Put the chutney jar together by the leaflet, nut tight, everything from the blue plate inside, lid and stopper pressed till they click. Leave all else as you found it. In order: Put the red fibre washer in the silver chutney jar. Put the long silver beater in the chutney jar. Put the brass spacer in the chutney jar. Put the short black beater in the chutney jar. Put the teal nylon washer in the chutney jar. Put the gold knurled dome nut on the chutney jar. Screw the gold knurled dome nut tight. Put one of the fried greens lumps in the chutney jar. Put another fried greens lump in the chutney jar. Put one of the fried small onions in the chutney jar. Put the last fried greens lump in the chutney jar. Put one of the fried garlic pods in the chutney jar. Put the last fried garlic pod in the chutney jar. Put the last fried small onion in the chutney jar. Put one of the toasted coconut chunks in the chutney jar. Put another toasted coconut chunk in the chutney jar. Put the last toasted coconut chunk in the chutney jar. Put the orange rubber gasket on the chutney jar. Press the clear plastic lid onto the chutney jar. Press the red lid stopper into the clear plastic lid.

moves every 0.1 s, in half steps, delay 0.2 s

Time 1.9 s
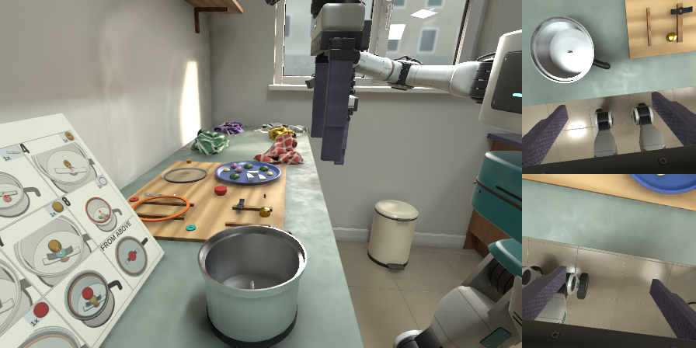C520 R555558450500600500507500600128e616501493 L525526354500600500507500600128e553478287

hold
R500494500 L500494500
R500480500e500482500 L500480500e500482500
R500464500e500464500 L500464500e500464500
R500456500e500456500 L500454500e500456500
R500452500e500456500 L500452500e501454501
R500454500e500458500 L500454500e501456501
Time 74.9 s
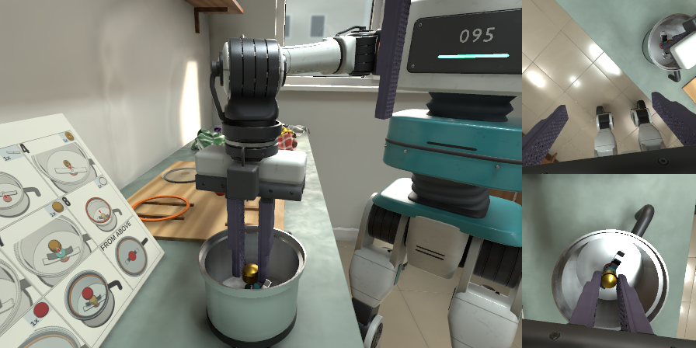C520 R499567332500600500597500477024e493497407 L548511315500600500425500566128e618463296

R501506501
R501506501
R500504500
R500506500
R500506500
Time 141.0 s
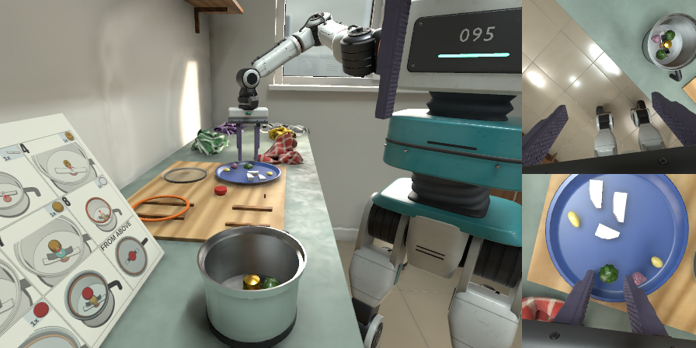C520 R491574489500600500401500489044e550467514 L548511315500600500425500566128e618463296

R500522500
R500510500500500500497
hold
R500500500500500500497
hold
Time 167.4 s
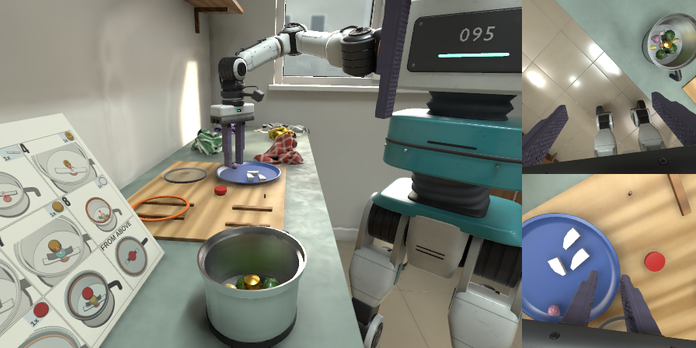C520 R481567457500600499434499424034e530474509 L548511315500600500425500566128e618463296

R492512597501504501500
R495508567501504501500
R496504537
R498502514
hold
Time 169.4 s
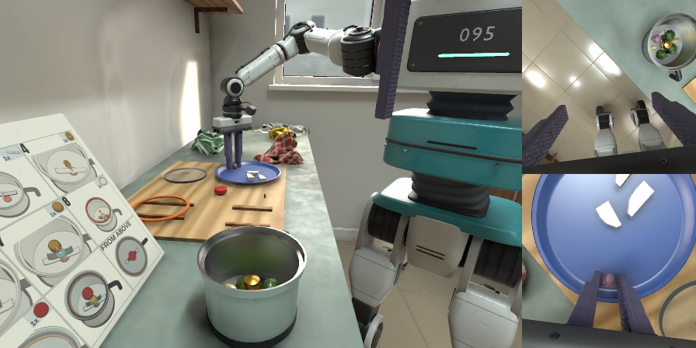C520 R478579487501600500425501434025e537473512 L548511315500600500425500566128e618463296

hold
hold
hold
R500490500
R501480496
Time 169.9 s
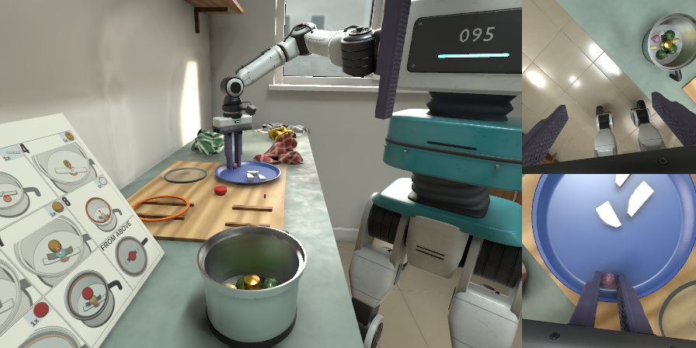C520 R478579487501600500425501434023e538474513 L548511315500600500425500566128e618463296

R503470479500504503500
R508466456500510503500
R511468423500516500500
R516476398499520499500
R517480382500522500500
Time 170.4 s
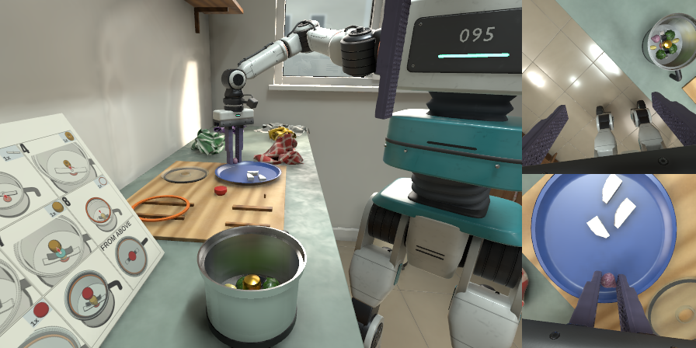C520 R480572480499600500421499438023e540472513 L548511315500600500425500566128e618463296

R518482378500524500500
R519482376499526499500e434530474
R518482378499526499500
R517482376499526499500
R519482376500524500500
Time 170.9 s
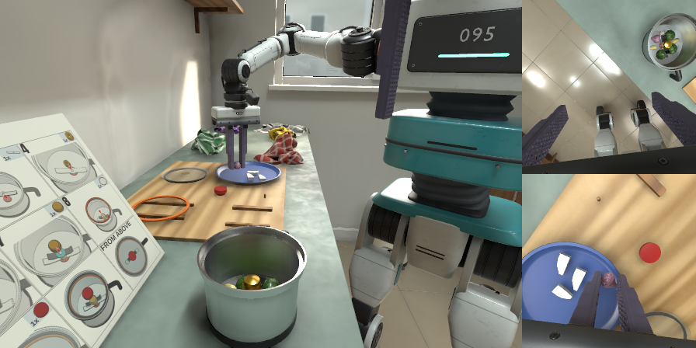C520 R484567447499600500410499457023e526475508 L548511315500600500425500566128e618463296

R519482376500524500500
R517482376499526499500
R517482376499526499500
R519482376500524500500
R519482376499524501500
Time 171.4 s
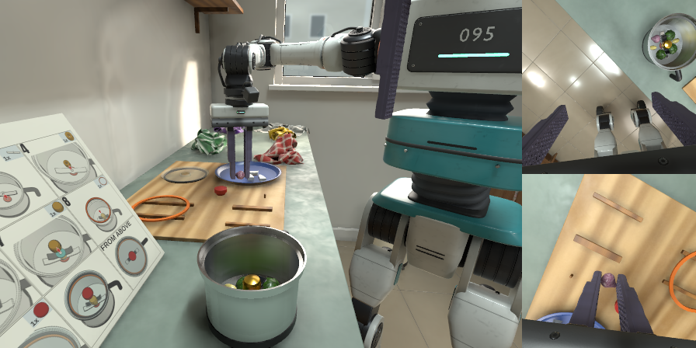C520 R489562413500600500402500480023e503487490 L548511315500600500425500566128e618463296

R518482375499526501500e452530376
R517482376500526500500e463518373
R519482376499524499500e476510374
R519482376497524500500e488510377
R519484376499524501500e500504374
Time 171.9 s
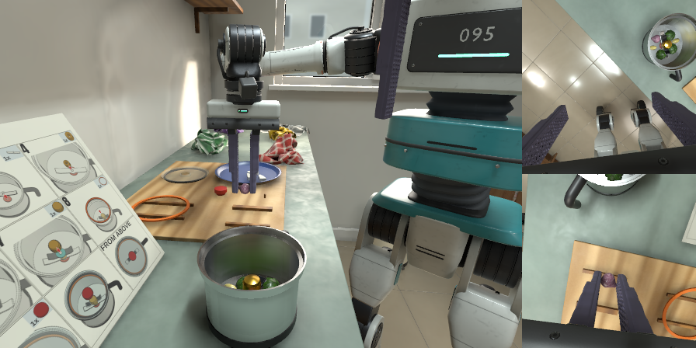C520 R494556379500600501400500504023e487498456 L548511315500600500425500566128e618463296

R519486376499524501500e511500374
R517492379499524501500
R514506393497520500500
R512522416497516500500
R508544453497510503500
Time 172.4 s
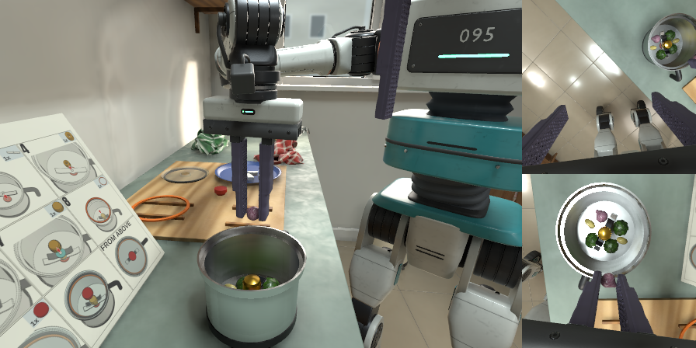C520 R500553345500600501404500526023e488499420 L548511315500600500425500566128e618463296

R505562488
R505564510497500500500
R505556518
R505540515
R503524511
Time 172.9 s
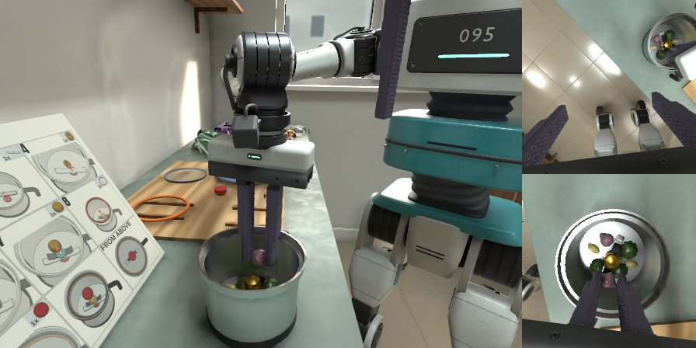C520 R502566338500600501405500533023e492504411 L548511315500600500425500566128e618463296

R502512507
hold
hold
hold
R500500500500500500509
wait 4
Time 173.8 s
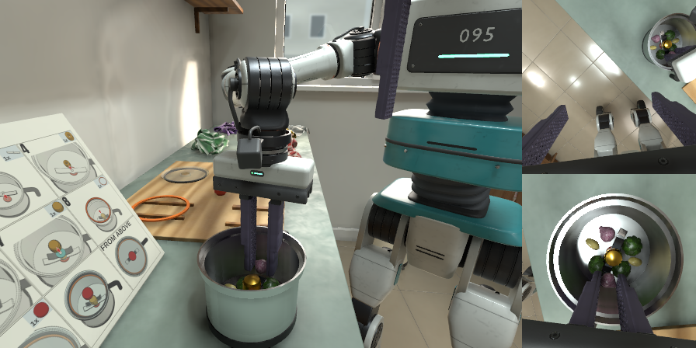C520 R503571340500600500405500532023e492507414 L548511315500600500425500566128e618463296

hold
R500492500
R500478500
R499456501
R499434504e493466499
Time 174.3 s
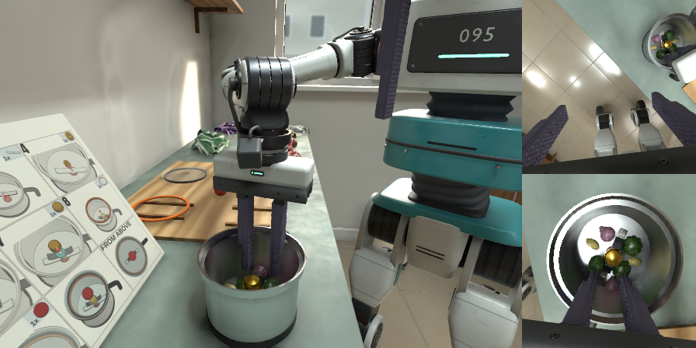C520 R503571340500600500405500532032e492507414 L548511315500600500425500566128e618463296

R499430518e489466512
R499442545e483474539
R496468575501500499517
R494492601
R494508618
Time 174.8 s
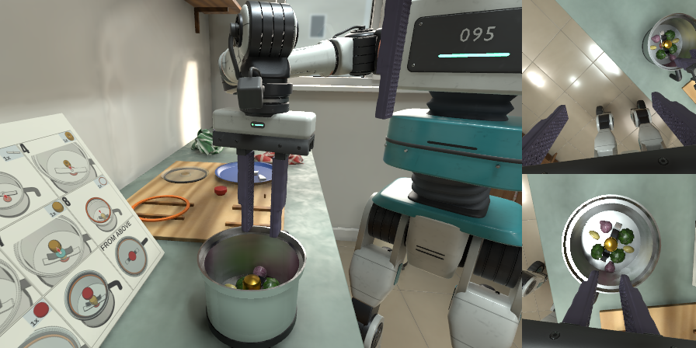C520 R503555345499600500405499532032e489500418 L548511315500600500425500566128e618463296

R495514623
R495516623
R495518623501500499500
R493520625
R492518623
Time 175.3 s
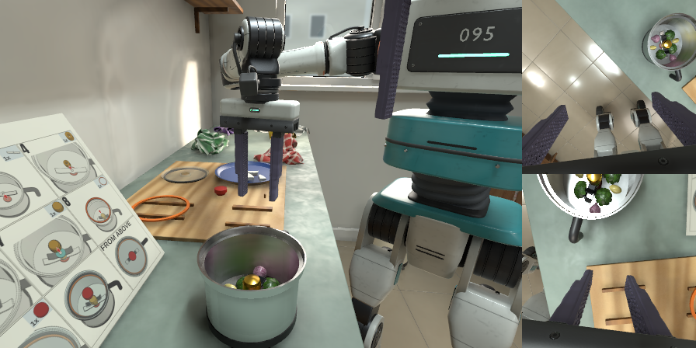C520 R501556376499600499405499532049e486500449 L548511315500600500425500566128e618463296

R493518622
R495518623
R495518623
R495516623e593440600
R493516622
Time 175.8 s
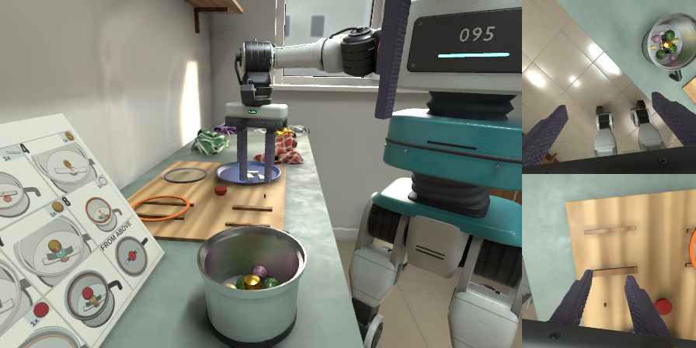C520 R499561410499600499405500532049e499490486 L548511315500600500425500566128e618463296

R493516622
R495518623
R493518622e601454542
R490516619e592466531
R493514613e581472521
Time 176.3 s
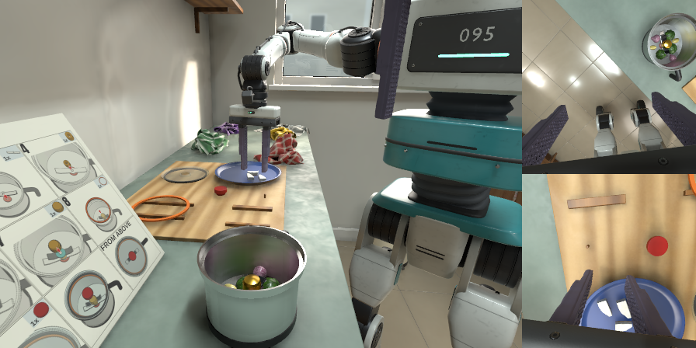C520 R497566444500600500405500532049e528473508 L548511315500600500425500566128e618463296

R495512594e556482511
R495508564
R497504535
R501502514
hold
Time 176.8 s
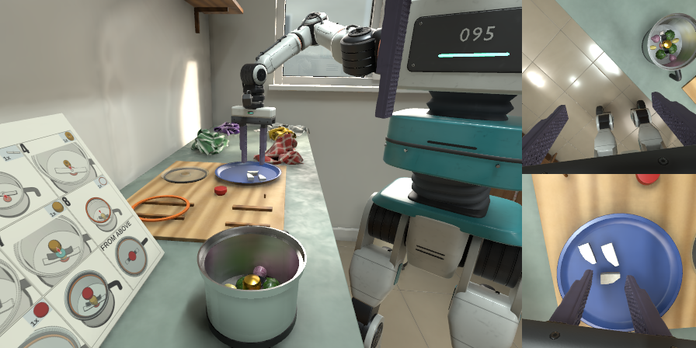C520 R496570471500600500405500532049e547466513 L548511315500600500425500566128e618463296

R500500500
hold
R500506500
R500516500
R500528500
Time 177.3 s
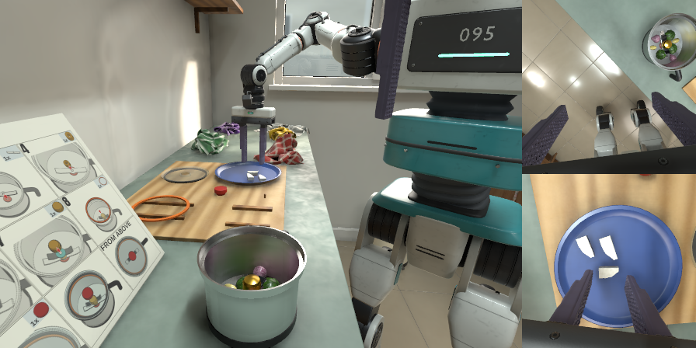C520 R495570473500600500405500532049e547466513 L548511315500600500425500566128e618463296

R499536499
R500536500500500500497
R500528500
R500516500
hold
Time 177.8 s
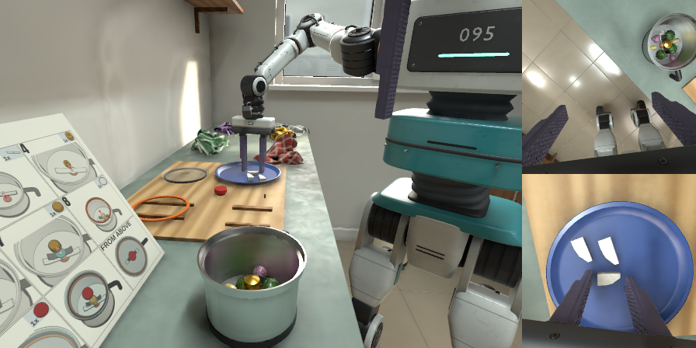C520 R495578473500600500405500532049e543468513 L548511315500600500425500566128e618463296

R500500500500500500497
hold
R500500500500500500497
hold
R500500500500500500497
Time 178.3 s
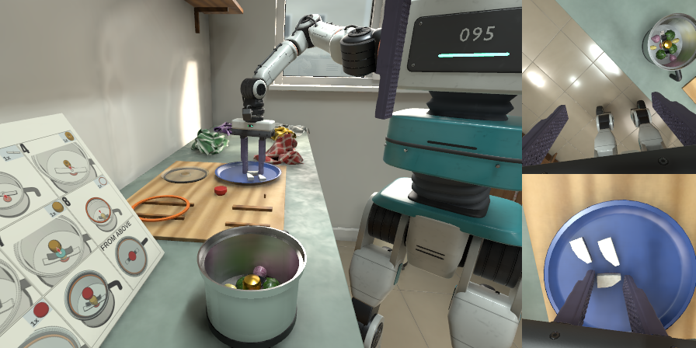C520 R496580473500600500405500532040e542468512 L548511315500600500425500566128e618463296

hold
R500500500500500500497
hold
R500500500500500500497
hold
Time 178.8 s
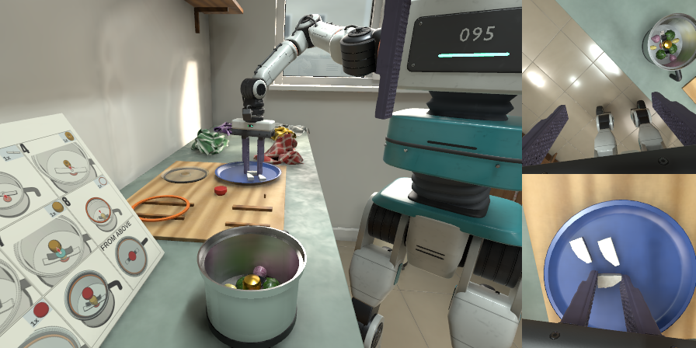C520 R496580473500600500405500532034e542468512 L548511315500600500425500566128e618463296

hold
R500490500
R498480496
R499470477500502500500e504502501
R503464453e493508499
R500466421500502500500
R502472392499504499500
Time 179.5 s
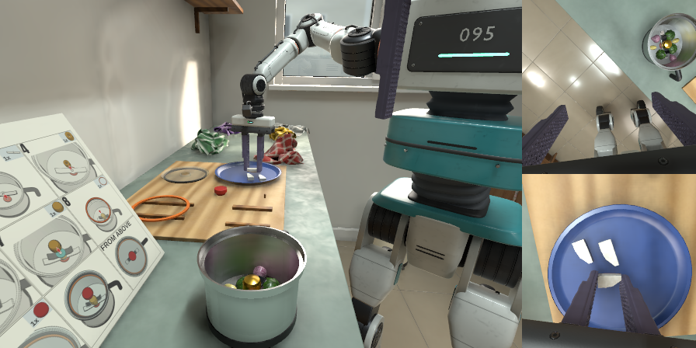C520 R495576471500600500406500533033e543468513 L548511315500600500425500566128e618463296

R501478378499504499500
R501480375500504500500
R502480374500504500500
R502480371500504500500
R502478371499506499500
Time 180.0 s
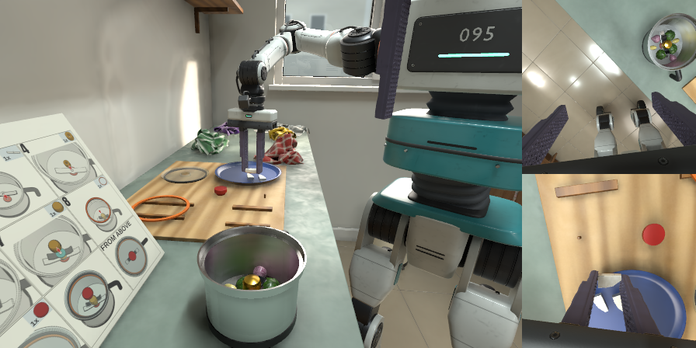C520 R496568442500600500407500536033e524475507 L548511315500600500425500566128e618463296

R501478373499506499500
R501480373500504500500
R502480371499504501500e428550381
R502478371499504501500e441536372
R501478373499504501500
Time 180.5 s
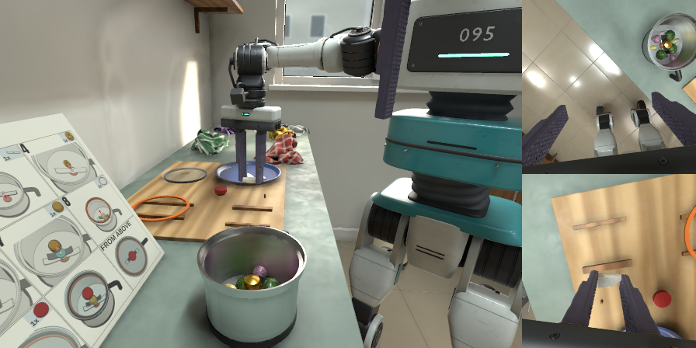C520 R496562407500600501408500540033e497492482 L548511315500600500425500566128e618463296

R501480373500504500500
R502480371499504499500
R502480371497504500500
R502484371
R502488371499504501500e517492376
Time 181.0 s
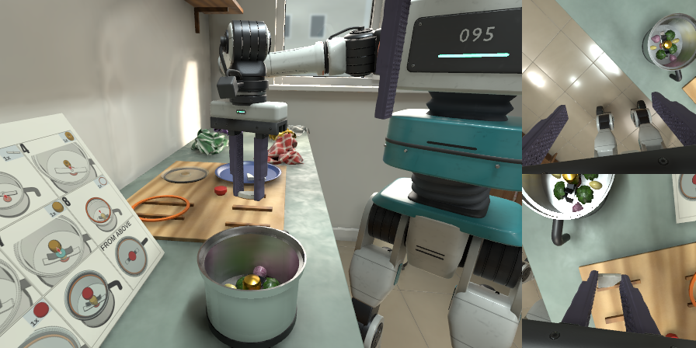C520 R497556371501600501410501544033e486499444 L548511315500600500425500566128e618463296

R501494373499504501500e527486380
R501506387497504503500
R499520407
R498542438
R494560465
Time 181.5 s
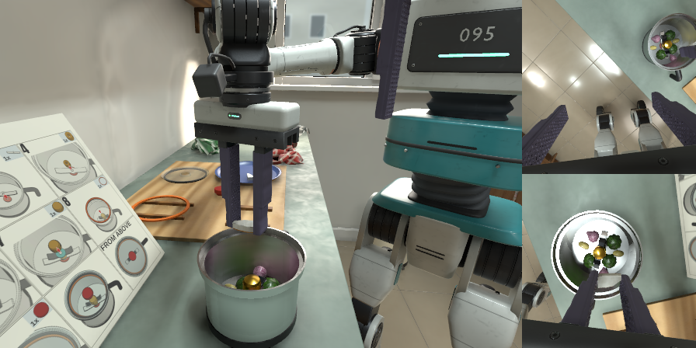C520 R498554337501600501412500548033e491498410 L548511315500600500425500566128e618463296

R489566479
R489560482
R491544486
R494526492
R496512496
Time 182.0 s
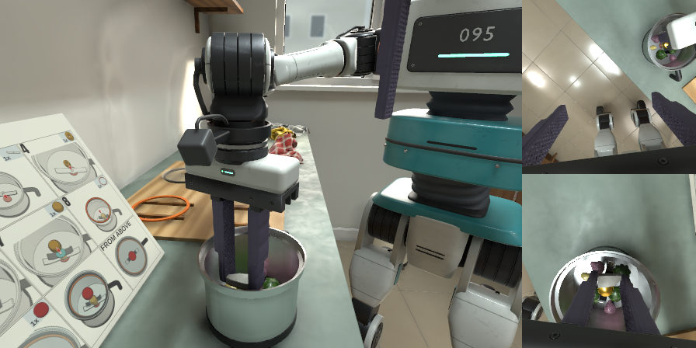C520 R496568326500600501412500548033e497503401 L548511315500600500425500566128e618463296

hold
hold
hold
R500500500500502500509
hold
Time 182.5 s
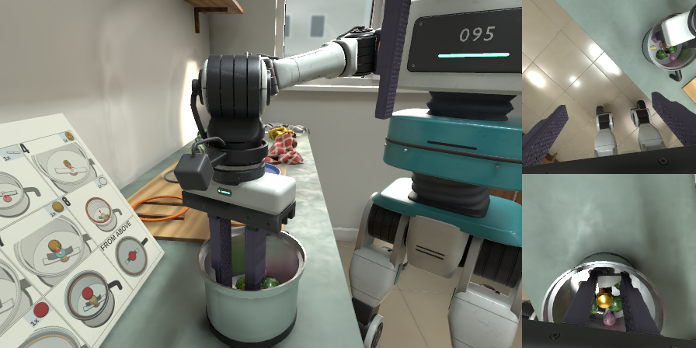C520 R495572325500600500412500548033e498505400 L548511315500600500425500566128e618463296

hold
hold
hold
hold
R500492500
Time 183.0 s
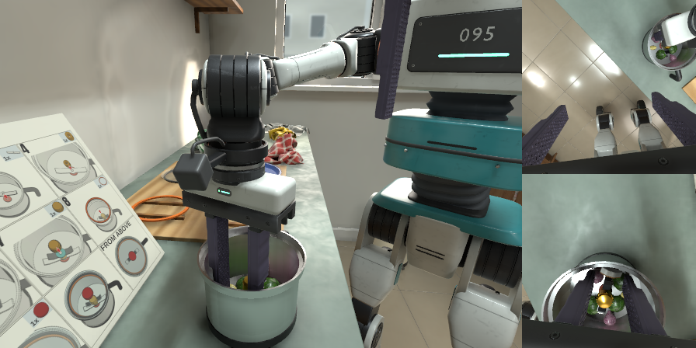C520 R495572325500600500413500549042e498505400 L548511315500600500425500566128e618463296

R500476500
R499454501
R499432504500498500500e492466500
R498428520500494500500e482462519
R492442547500488500500
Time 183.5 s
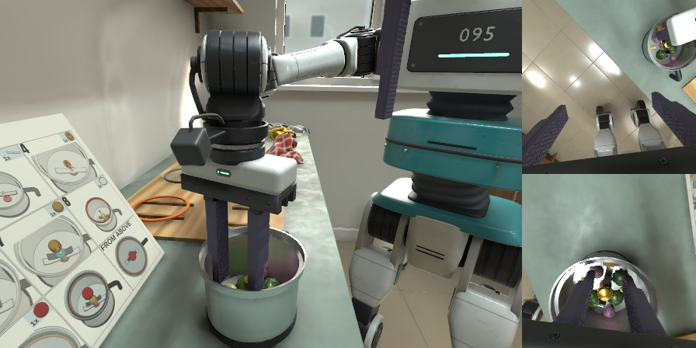C520 R495564325500600500413500548042e498503400 L548511315500600500425500566128e618463296

R489466577501480499497
R485488604501474499500
R485502619501470499500
R485510625501468499500
R486514626501468499497
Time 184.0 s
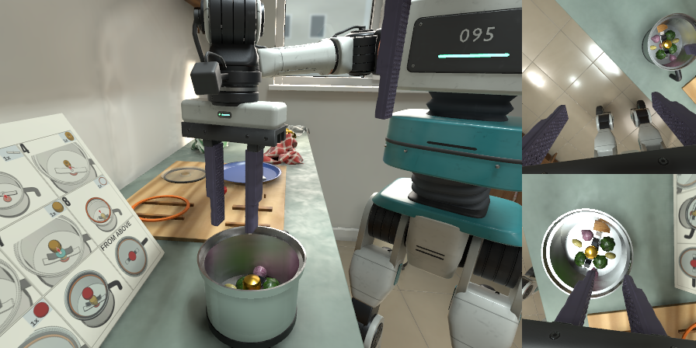C520 R492553344499600499405500533042e489498416 L548511315500600500425500566128e618463296

R486516626504468498500
R489518626504468498500
R495518626501470499500
R498518626501470499500
R503520626501468499500
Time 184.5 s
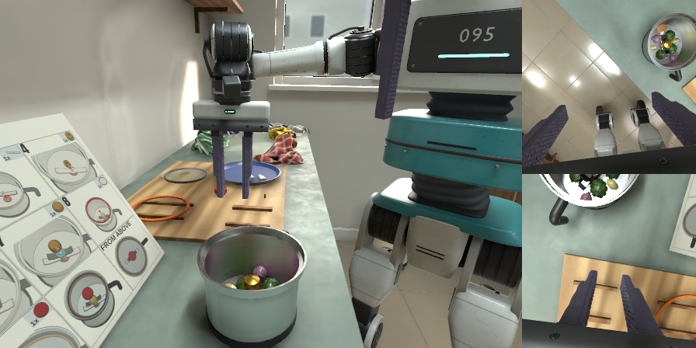C520 R489557379499600499400499503036e486498450 L548511315500600500425500566128e618463296

R510520624501468499500
R513518624501470499500
R516518624501470499500
R522520624501468499500e589444599
R527520621503468500500e597448587
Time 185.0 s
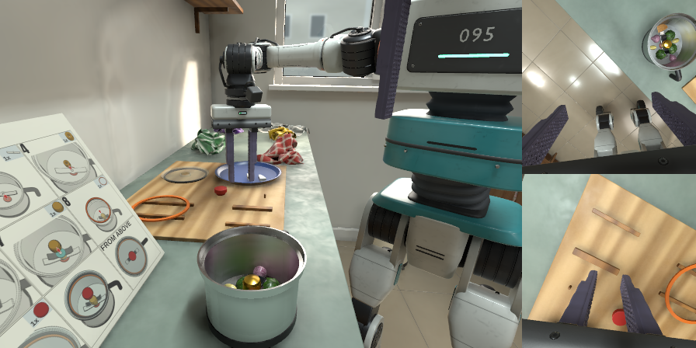C520 R491562414500600499404500473036e499490485 L548511315500600500425500566128e618463296

R531518619501468501500e608446575
R534518616500466500500e613444561
R534518611501468499500e608448546
R530516591501474499500e589460528
R522510561500480500500
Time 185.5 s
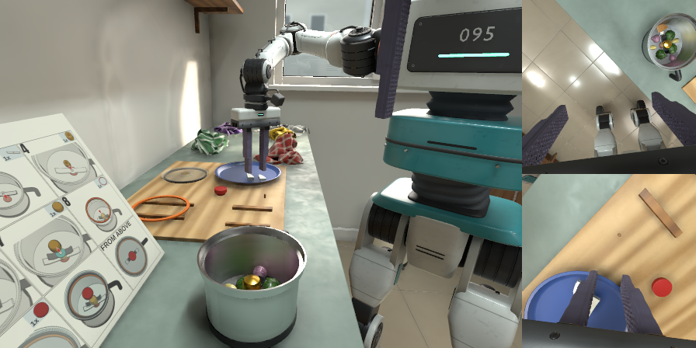C520 R499568447500600499417499445036e528474508 L548511315500600500425500566128e618463296

R511506535500488500500
hold
R500500503
hold
hold
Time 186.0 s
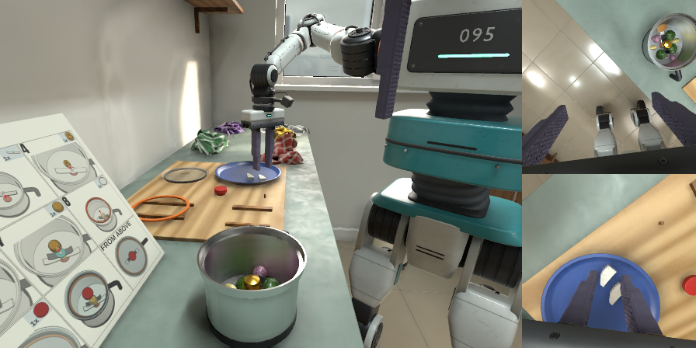C520 R503570458500600499424499435036e543468512 L548511315500600500425500566128e618463296

R500512500503500500500
R499524501
R499532501
R500536500500500500497
R500532500
R500522500
